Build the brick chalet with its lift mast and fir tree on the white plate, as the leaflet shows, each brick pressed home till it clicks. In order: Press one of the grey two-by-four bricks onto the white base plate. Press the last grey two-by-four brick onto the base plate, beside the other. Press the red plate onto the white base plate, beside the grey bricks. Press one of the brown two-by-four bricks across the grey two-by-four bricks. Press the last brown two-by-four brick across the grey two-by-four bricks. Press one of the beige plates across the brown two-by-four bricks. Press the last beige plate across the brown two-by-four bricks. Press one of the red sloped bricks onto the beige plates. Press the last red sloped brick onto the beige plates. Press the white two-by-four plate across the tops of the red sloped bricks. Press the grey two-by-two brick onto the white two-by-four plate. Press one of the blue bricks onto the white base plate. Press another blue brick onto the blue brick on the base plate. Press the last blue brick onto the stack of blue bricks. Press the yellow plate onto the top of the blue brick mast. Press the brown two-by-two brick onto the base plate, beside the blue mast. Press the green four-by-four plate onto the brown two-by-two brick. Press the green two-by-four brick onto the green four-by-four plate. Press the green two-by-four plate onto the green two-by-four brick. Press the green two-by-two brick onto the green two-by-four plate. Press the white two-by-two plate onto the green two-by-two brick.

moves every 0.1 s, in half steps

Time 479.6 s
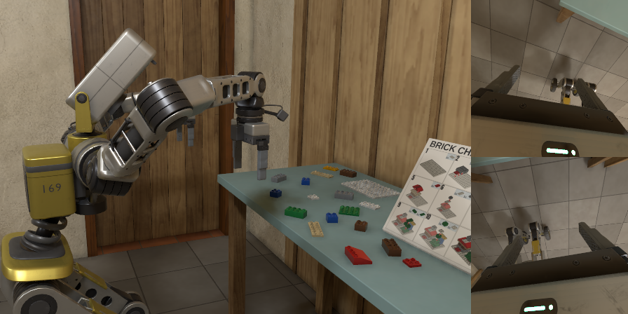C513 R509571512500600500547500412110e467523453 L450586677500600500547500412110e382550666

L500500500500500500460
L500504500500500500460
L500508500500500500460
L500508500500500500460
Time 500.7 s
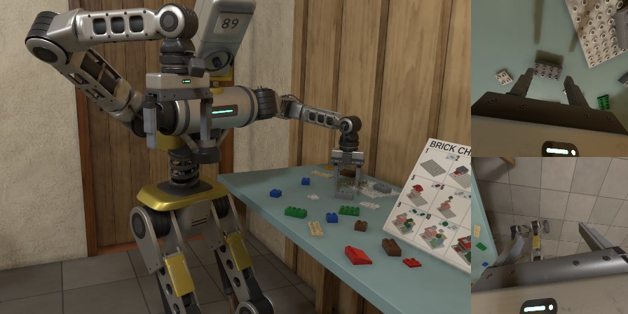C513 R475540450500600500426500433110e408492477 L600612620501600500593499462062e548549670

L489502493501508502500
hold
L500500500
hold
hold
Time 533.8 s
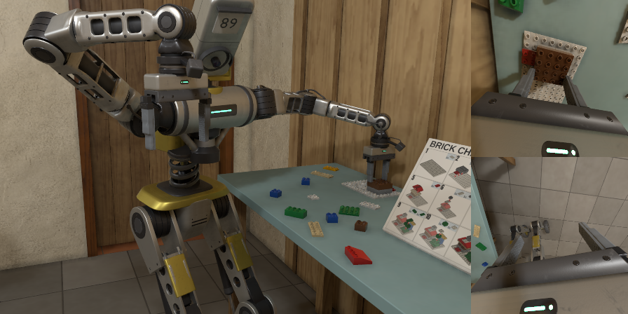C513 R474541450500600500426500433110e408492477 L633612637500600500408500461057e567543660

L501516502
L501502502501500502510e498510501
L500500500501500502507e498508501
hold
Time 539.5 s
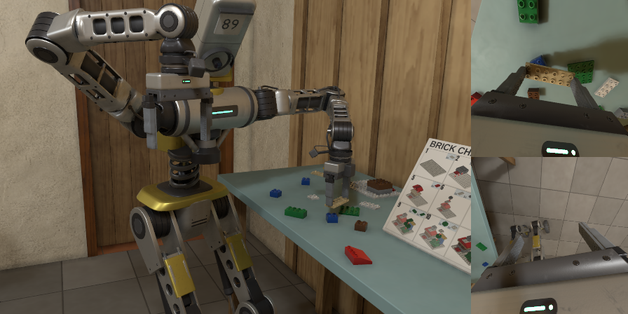C513 R475540450500600500426500433110e408492477 L582609571499600500571501570089e586538639

L569490577500568500500
L569490577499570498500
L569490577501570497500
L566492576502570499500e455520540
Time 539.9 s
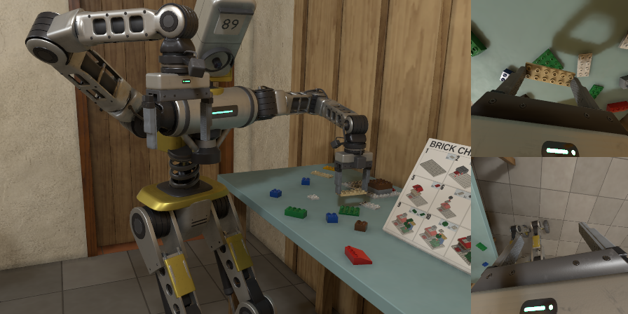C513 R475540450500600500426500433110e408492477 L597607588500600500597500526089e574542654

L566492576502568499500
L568490575499568498500
L567490578502570499500
L567490578502570499500
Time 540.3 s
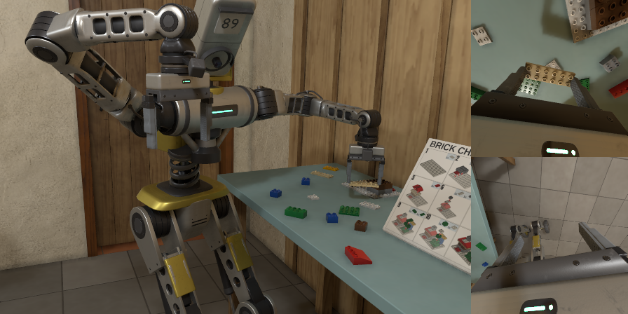C513 R475540450500600500426500433110e408492477 L612605605499600500597500474089e567544660

L569490577500568500500e491508505
L568490575499568498500
L568490575501570497500
L566490576502570499500
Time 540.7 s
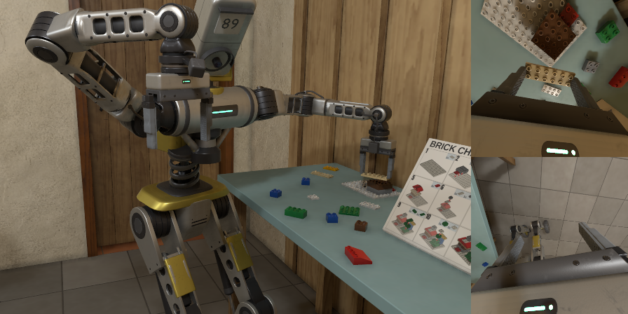C513 R475540450500600500426500433110e408492477 L627602622500600500571500429089e566545661

L565492572502566499500
L555500561501556497500e519498487
L543508546501544497500
L524516525500526500500
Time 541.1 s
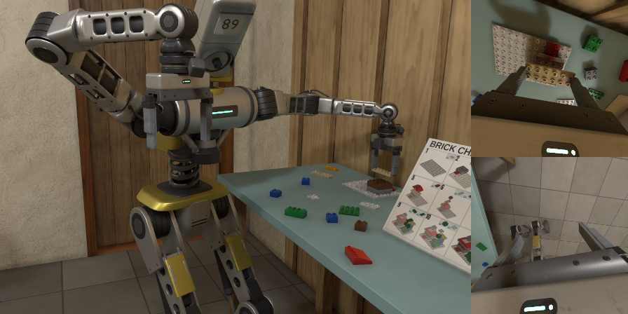C513 R475540450500600500426500433110e408492477 L638603635500600500540500408089e569544658

L507520508
L500516500
L499510498
hold
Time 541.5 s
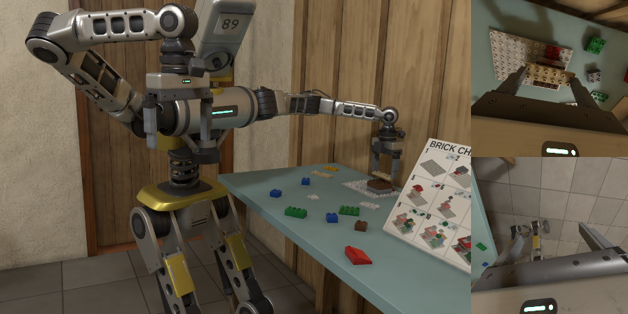C513 R475540450500600500426500433110e408492477 L638606635499600500538500408089e570543658

L502502499
hold
L500500500
hold
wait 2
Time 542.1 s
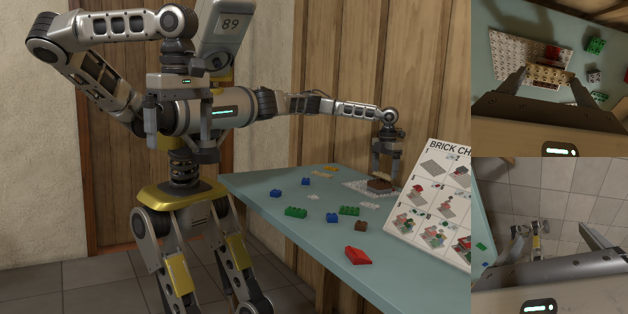C513 R475540450500600500426500433110e408492477 L638606635500600500538500408089e570543657

L497508499
L496516500501500497500
L498516501
L500510500
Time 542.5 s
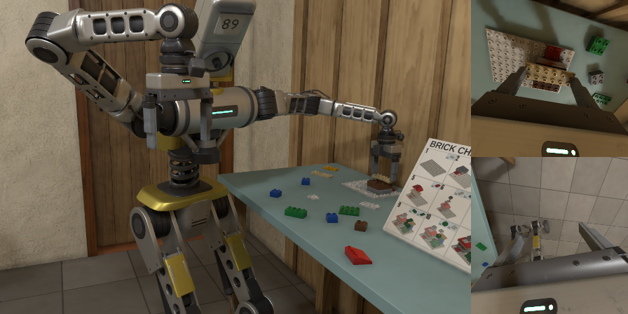C513 R475540450500600500426500433110e408492477 L638609635501600500538500408089e570543658

L500506500
L500508500
L500518500
L500526500
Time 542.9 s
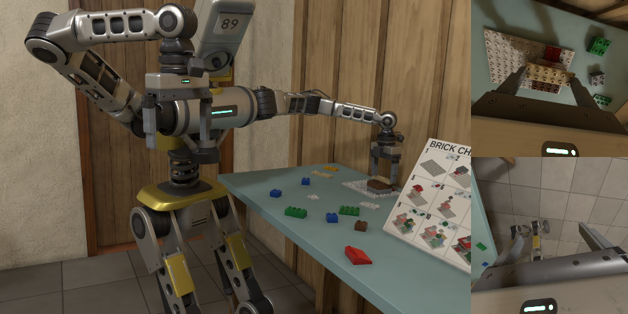C513 R474540450500600500426500433110e408492477 L638610635501600500538500408089e570543658

L500532500501500502500
L500530500
hold
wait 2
L500514500
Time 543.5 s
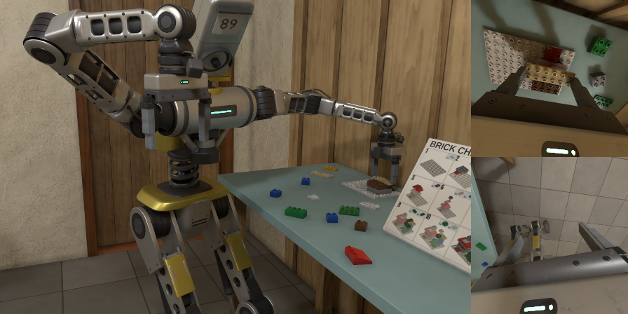C513 R474541450501600500426500433110e408492477 L638611635501600501538500408089e571543657

L500502500498500501510
L500500500500500500507
L498500501
hold
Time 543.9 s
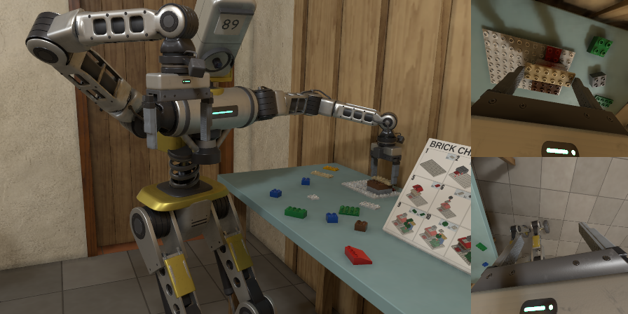C513 R475540450500600500426500433110e408492477 L638611635501600501538500408096e570543658

L500496500
L502482506498498501500
L504468516
L510474550500494500500e493506505
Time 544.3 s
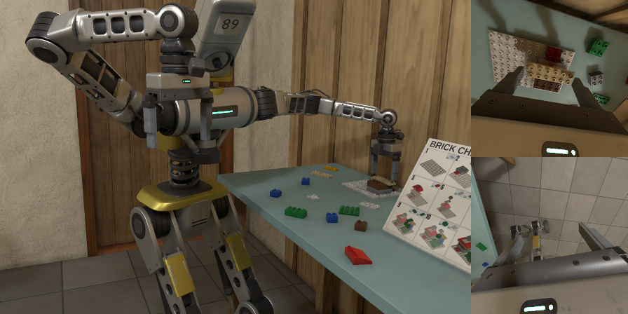C513 R475540450500600500426500433110e408492477 L638607637500600500539500408096e570543658

L512488585500490500497e491512505
L499504601500488500500
L480512601502488499500
L459514596502488499500
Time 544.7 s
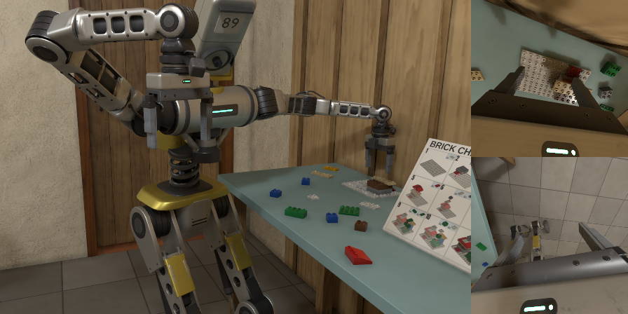C513 R475540450500600500426500433110e408491477 L638607657500600500547500412093e566545661

L445514588500488500500
L434516580500488500500e436518534
L425518573500488500500e427522533
L418518567500488500500e422512531
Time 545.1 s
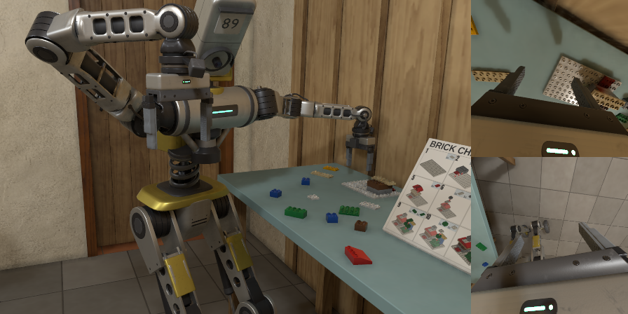C513 R475540450500600500426500433110e408492477 L623610675501600500555499416093e551549668

L415516564503488501500e424506526
L415516557501488502500e424508520
L415518553500488500500e425510515
L423516546500490500500
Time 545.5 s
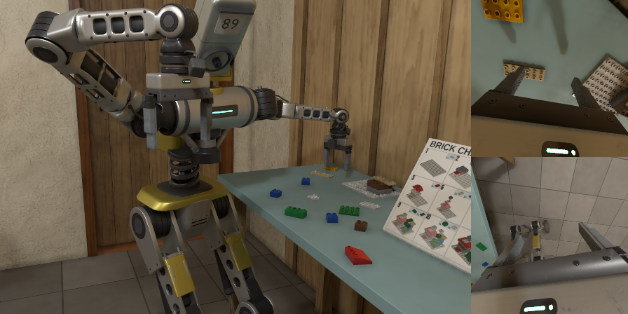C513 R475540450500600500426500433110e408492477 L604614688500600500562500422093e534550673

L437512536500492500500
L457508522500494500500
L475504513500496500500
L489502506
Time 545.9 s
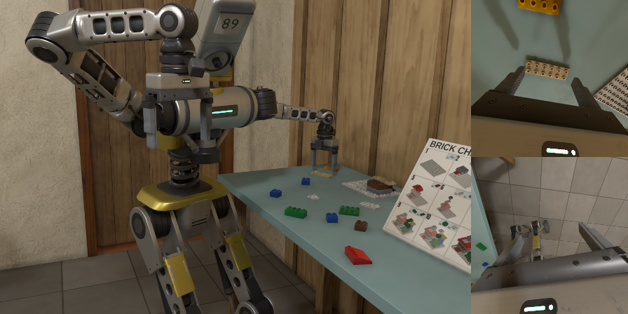C513 R475540450500600500426500433110e408492477 L594616694501600500566500425093e525550674

hold
L500500500
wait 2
L500510500
L500520500499500503500
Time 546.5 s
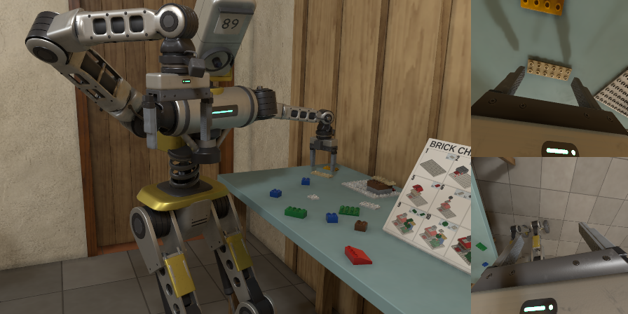C513 R475540450500600500426500433110e408492477 L593617694501600500566500425093e525550674

L500526500
L500526500e503516497
L498518501e501516497
L498512501
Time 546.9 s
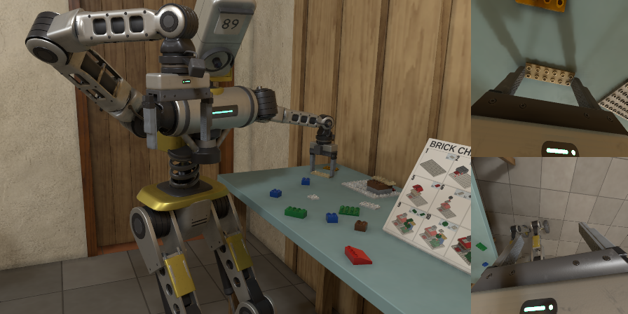C513 R475540450500600500426500433110e408492477 L593622694499600500566500425093e526553673

hold
L500504500500500500460
L500504500500500500460
L500504500500500500460
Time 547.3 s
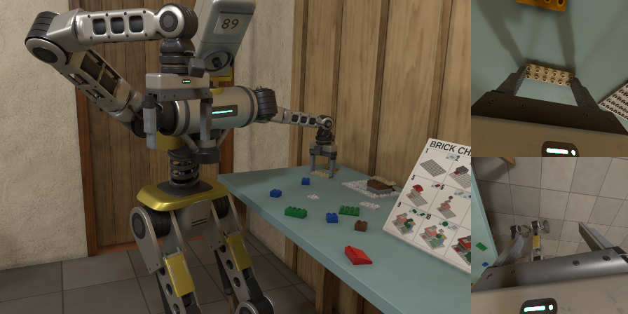C513 R475540450500600500426500433110e408492477 L593622694500600500566500425089e526553673

L500504500500500500490
L502500499500500500490
L503486497500500500490
L507468489500502500500
L522464462500506500500
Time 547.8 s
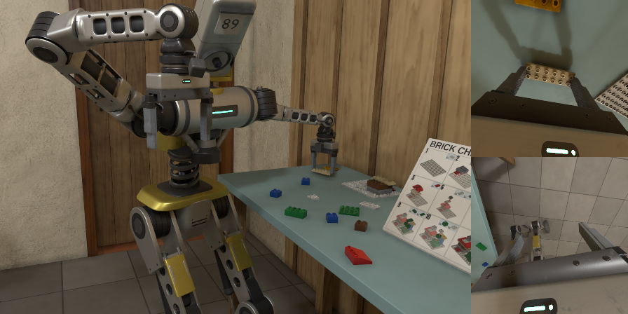C513 R475540450500600500426500433110e408492477 L594618692500600500565500424089e526552674

L541468432500510500500e523492500
L550472417500512500500e533494498
L550474415500514500500e544494497
L550476417500514500500e545496494
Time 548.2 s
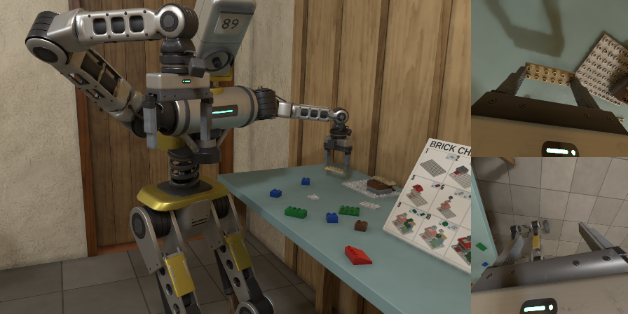C513 R475540450500600500426500433110e408492477 L605611674500600501558501418089e532549673

L550476417498512501500e552494491
L552476415498512501500e553494489
L550476415500512500500e556494486
L550476415500512500500e561490482
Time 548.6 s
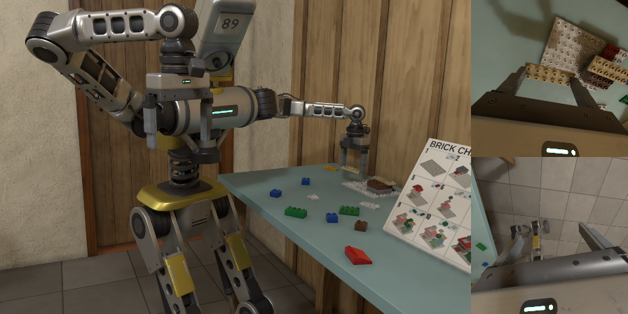C513 R475540450500600500426500433110e408492477 L617606656499600500550500413089e545548671

L552478415500514500500e562490477
L552480415499514498500
L549484418497512499500
L541494432500510500500
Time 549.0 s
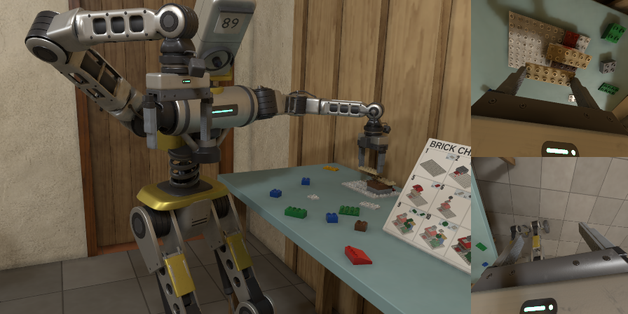C513 R475540450500600500426500433110e408492477 L628602637500600500541500409089e559545665

L532504448500508500500
L517514472
L505518492
L500516500
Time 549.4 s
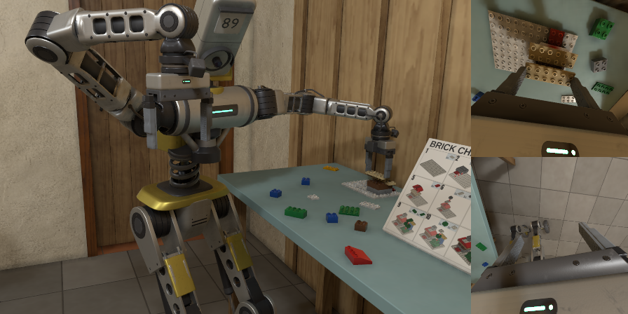C513 R475540450500600500426500433110e408492477 L631605632500600500539500408089e565543661

L500512500
hold
hold
hold
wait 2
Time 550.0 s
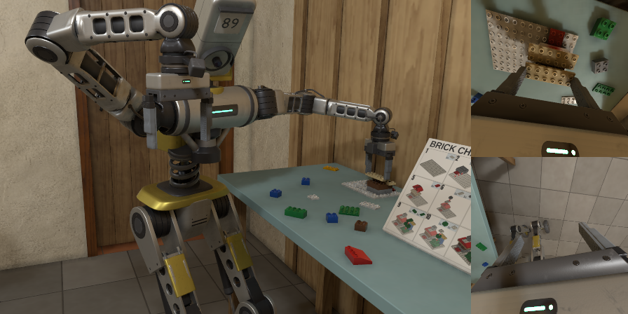C513 R475540450500600500426500433110e408492477 L631606632500600500539500408089e565543661

L496508501e500510500
L494516500502502499500
L496516500
L500512500500500500500
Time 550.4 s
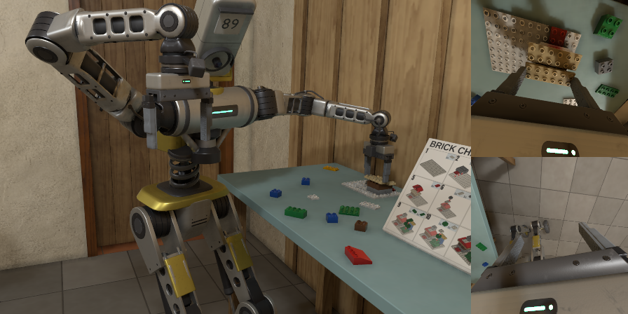C513 R475540450500600500426500433110e408492477 L630609632500600500538500407089e565544662

L503506501
L504502500
hold
L500504500
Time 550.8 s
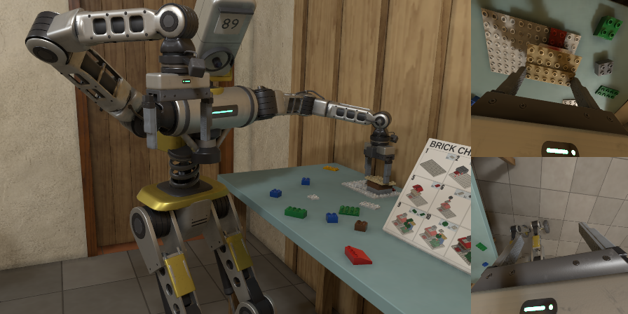C513 R475540450500600500426500433110e408492477 L631610632500600500538500408089e565544661

L498516501
L498526501
L498532501
L498530501
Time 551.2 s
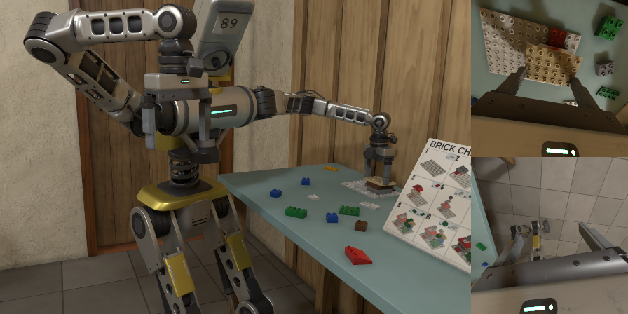C513 R474540450500600500426500433110e408492477 L631611632501600500538500408089e566544661

hold
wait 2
L498514501
L498502501499500503510
L498498501499500503507
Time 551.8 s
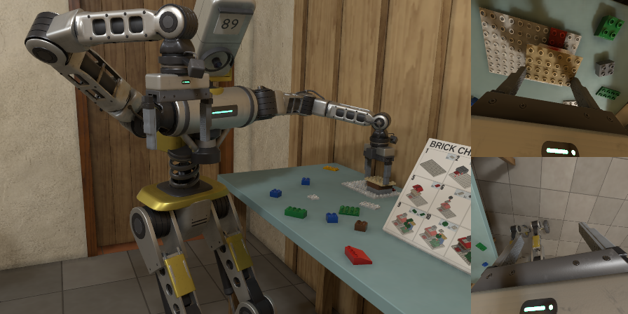C513 R475541450500600500426500433110e408492477 L631611632500600500538500408098e565544661

hold
hold
L500496500
L500480500
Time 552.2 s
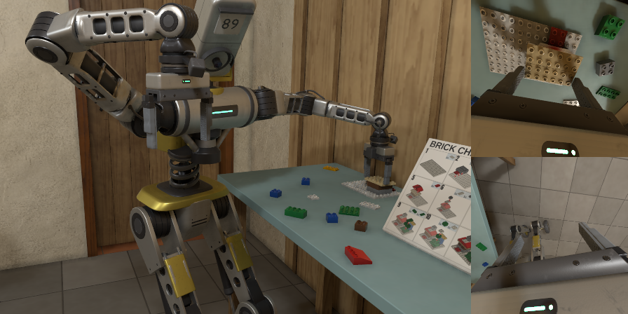C513 R475540450500600500426500433110e408492477 L630610632500600500538500408096e566544661

L497464492500496500500
L485468459500474500500
L470480424500452500476e505502496
L463492405502442499500e517502487
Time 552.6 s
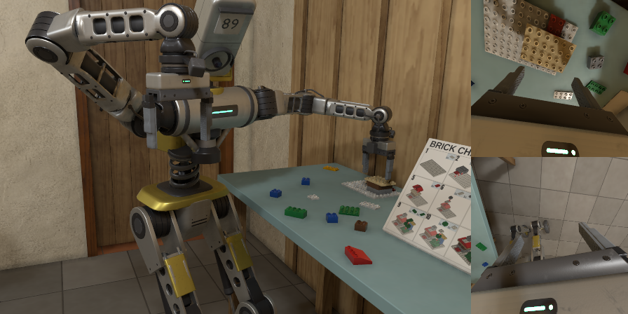C513 R475540450500600500426500433110e408492477 L627604623500600500555500416079e566544661

L461502399500438500500e523496483
L460506398500436500500e531492476
L458508398500436500500
L458508398498436501500
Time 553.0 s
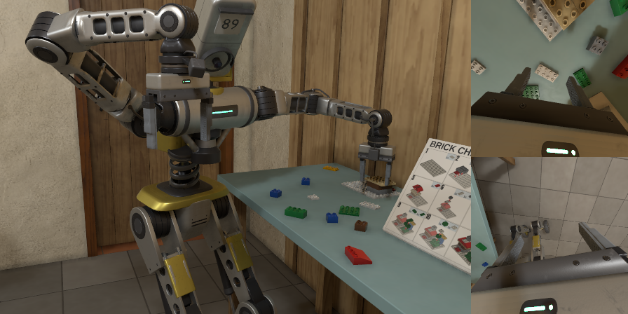C513 R475540450500600500426500433110e408492477 L618605601500600501587500451072e572542656

L461508399498436501500
L461506399498436501500
L458506398500436500500
L460506398500436500500
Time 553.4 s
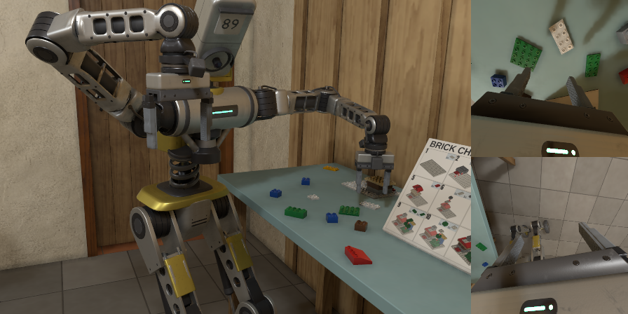C513 R475540450500600500426500433110e408492477 L609606578500600501600500497072e583538644

L461508399498436501500e545480419
L461508399498436501500
L461506399499436498500
L461508399500436500500
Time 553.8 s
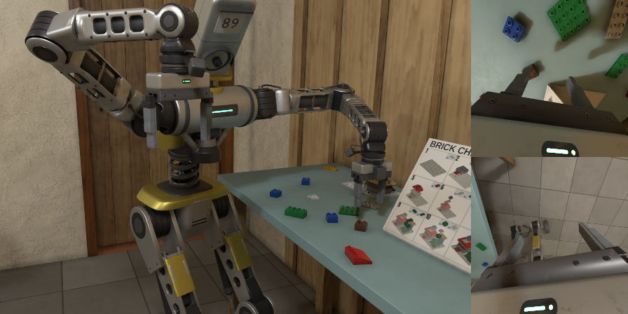C513 R475540450500600500426500433110e408492477 L600608556500600501590500544072e593535625

L460506398498436501500
L458506398498436501500e516494394
L459508400500436500500e509494397
L461506399499436498500e500498397
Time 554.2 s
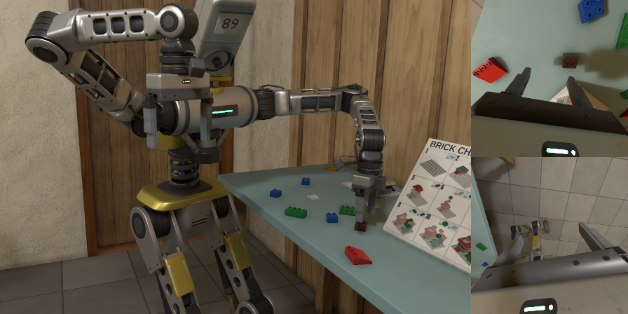C513 R475540450500600500426500433110e408492477 L591610533500600501559500581072e597534601

L461506399500436500500e492500398
L461506399500436500500
L461508401500438500500
L466508414497446499500
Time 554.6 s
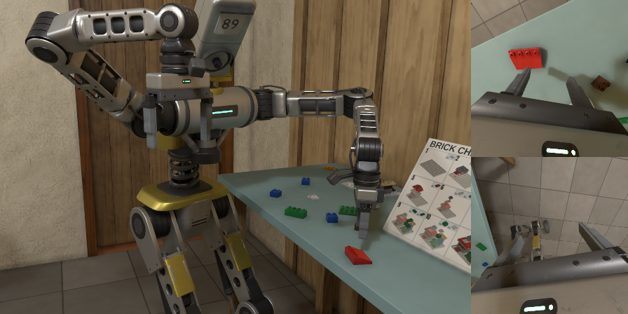C513 R475540450500600500426500433110e408492477 L582611510500600501514499599072e594535578

L473510433497458499500
L484514461500474500500
L494516483500488500500
L499510496
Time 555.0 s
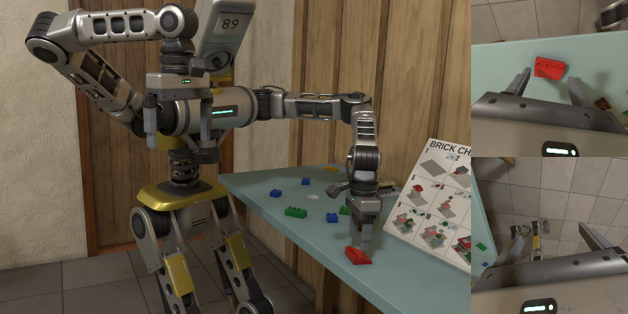C513 R475540450500600500426500433110e408492477 L578614501500600501492499600072e590537568

L500504500
hold
hold
hold
L500510500500498500500
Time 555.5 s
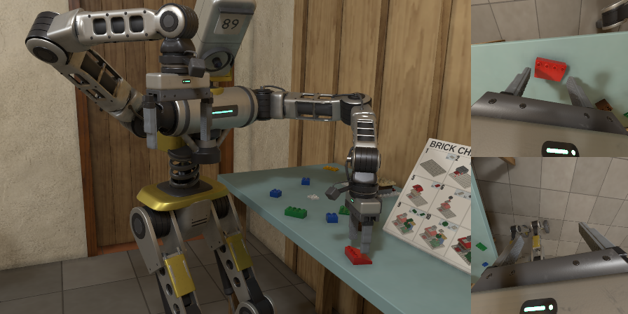C513 R475540450500600500426500433110e408492477 L578615501500600500492500600072e590538568

L500522500498496501500
L500530500
L500532500500498500500
L498524501
